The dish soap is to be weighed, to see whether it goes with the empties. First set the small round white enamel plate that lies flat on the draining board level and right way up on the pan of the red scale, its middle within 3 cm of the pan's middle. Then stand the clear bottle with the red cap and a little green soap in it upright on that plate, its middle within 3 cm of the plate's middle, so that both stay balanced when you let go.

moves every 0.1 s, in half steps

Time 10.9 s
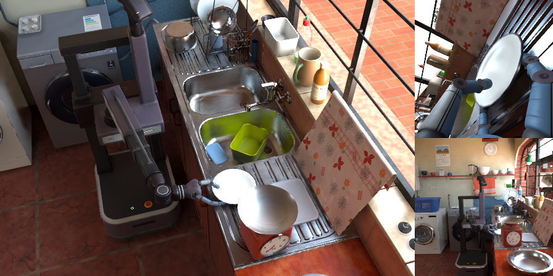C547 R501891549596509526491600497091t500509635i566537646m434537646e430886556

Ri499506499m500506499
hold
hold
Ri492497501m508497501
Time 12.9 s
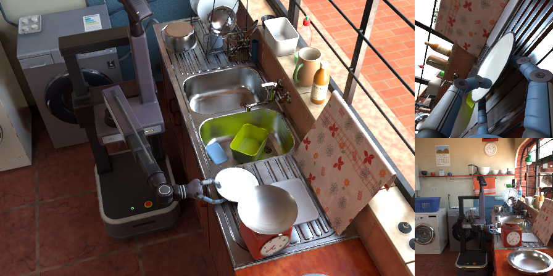C547 R502891550596509526491600498071t500508635i556526647m445526648e432886556

Rt500502497i499499500m500499500
Rt500502496i494498500m505498500
Rt500502496i493497500m507498500
Rt500501497
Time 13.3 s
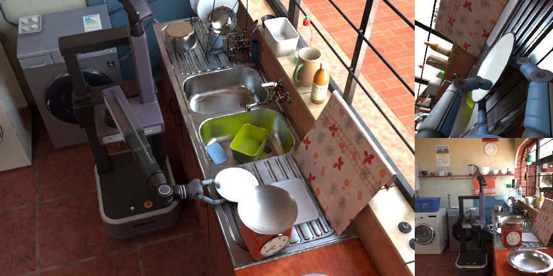C547 R502891550596509526491600498070t500509631i554526647m446526647e432886556

Rt500501497i496497501m504497501
Rt500501497i497497501m503497501
Rt500503496i482497500m517496500
Rt500505494i481497499m518496499
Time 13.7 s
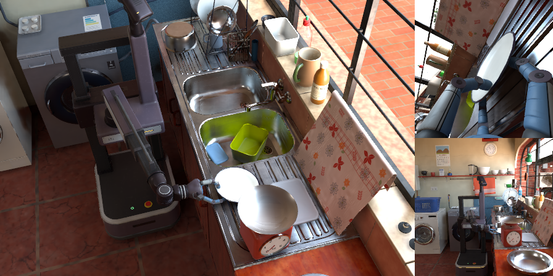C547 R502891550596509526491600498064t500508630i549527648m451527648e432886556

Rt500507492i484496499
Rt500509491i496494500m505495500
Ri503494500m495495500
Ri507494500m491495500
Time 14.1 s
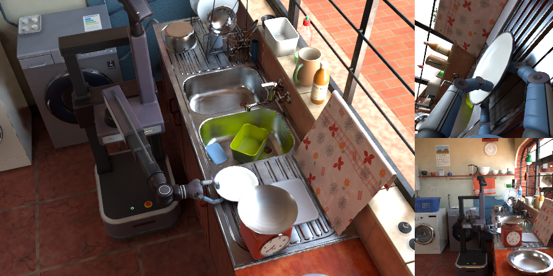C547 R502892550596510526491600497060t500511628i544528647m457528647e432886556

hold
hold
hold
hold
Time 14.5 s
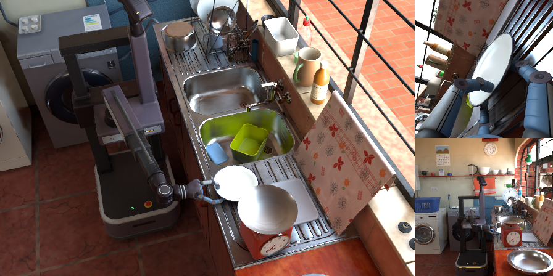C547 R502892550596510526491600497067t500512627i548528647m451529647e432886556

hold
hold
hold
hold
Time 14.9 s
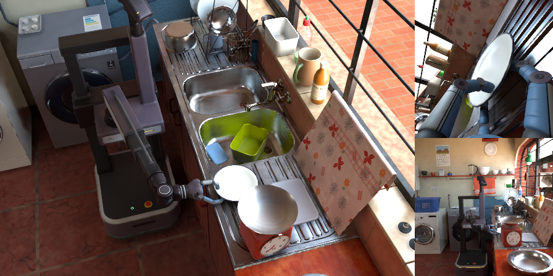C547 R502892550596510526491600497068t500513627i548528647m451529647e432886556

Rt500499498i485490499m516490499
Rt500498499i484490499
Rt500498498i486490499m514490499
Rt500503495i493492499m505492500
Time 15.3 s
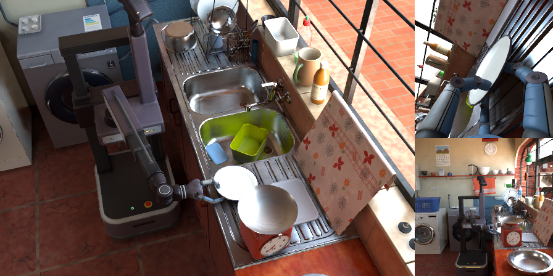C547 R502892550596510526491600497052t500506629i540525647m459527647e432886556

Rt500508492i499493500m500492500
Rt500510490i502494500m498493500
hold
hold
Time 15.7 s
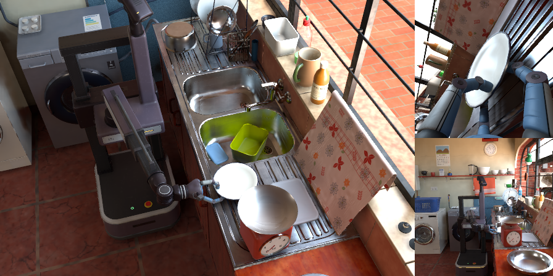C547 R502892550596510526491600497055t500510626i541524647m457525647e432886556

hold
hold
hold
R500496500502500498500
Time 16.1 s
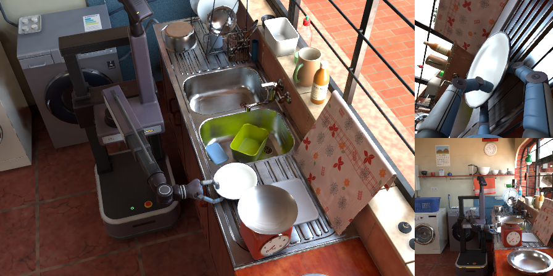C547 R502892550596510526491600497056t500511626i541524647m457525647e432886556

hold
hold
hold
R498496500
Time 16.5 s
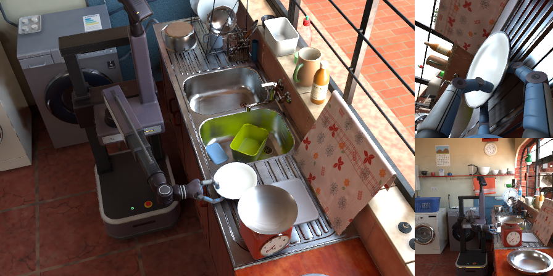C547 R502891550596509526491600498056t500511626i541524647m457525647e432886556

R498488500e498490500
R498470500e498474500
R500452500e500456500
R500438500e500444500
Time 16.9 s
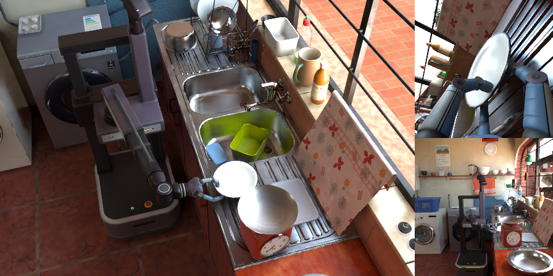C547 R502887550596509526491600498056t500510626i541524647m457525647e432883556

R500434500e500440500
R500444500e500446500
R500462500e500464500
hold
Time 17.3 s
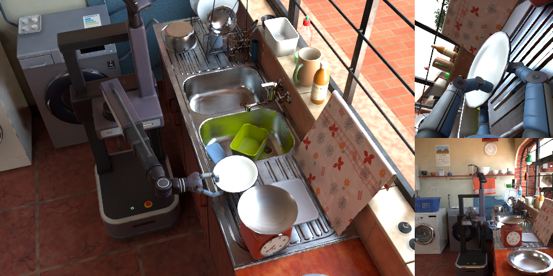C547 R502879550596509526491600498056t500510626i541524647m457525647e432874556

hold
hold
hold
R500494500
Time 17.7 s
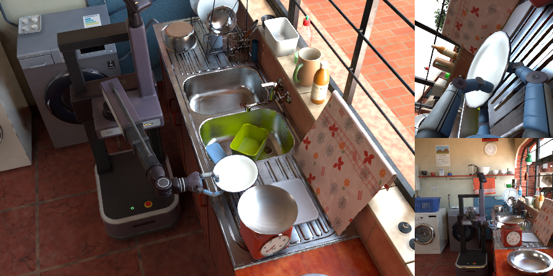C547 R502879550596509526491600498056t500511626i541524647m457525647e432873556

R500486500e500488500
R500476500e500478500
R498462500e500464500
R498452500e500454500
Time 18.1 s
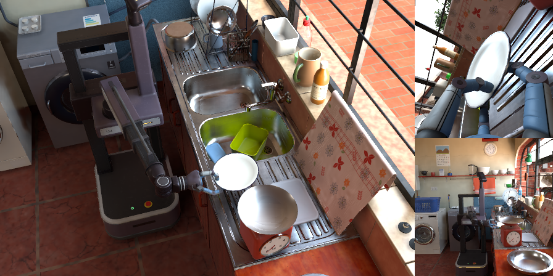C547 R502876550596509526491600498056t500511626i541524647m457525647e432871556

R498442500e498448500
R500432500e500442500
R500422500e500440500
R500422500e500438500
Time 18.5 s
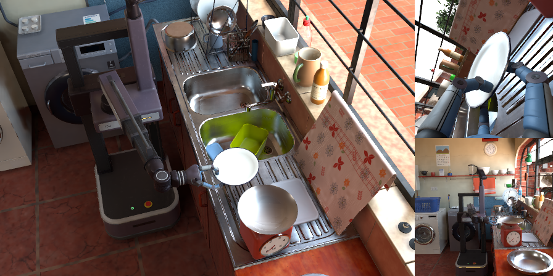C547 R502865550596508526492600498056t500510626i541524647m457525647e432862556

R500428500500500500500e500440500
R500430500e500440500
R500432500e500440500
R500432500e500440500
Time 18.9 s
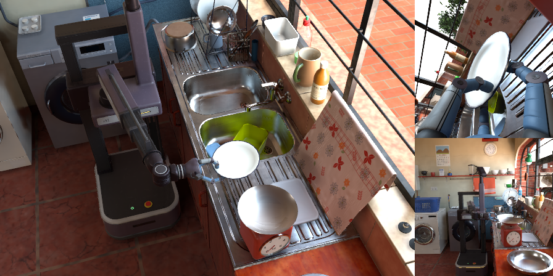C547 R502855550596507526493600498056t500511626i541524647m457525647e432852556

R500432500e500440500
R500432500e500440500
R500432500e500440500
R500432500e500440500
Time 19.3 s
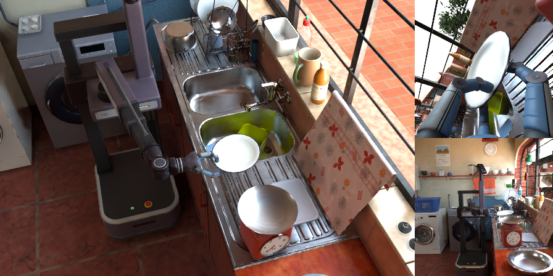C547 R502845550596507526493600498056t500511626i541524647m457525647e432842556

R498432500e498440500
R498428500e498440500
R498430500e498440500
R500430500e500440500
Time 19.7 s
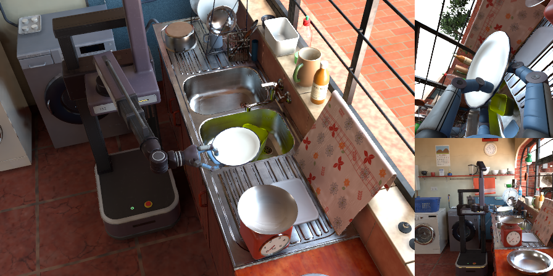C547 R502835550596507526493600498056t500511625i541524647m457525647e432832556

R500430500e500440500
R500430500e500440500
R500432500e500440502
R500432500e500440500
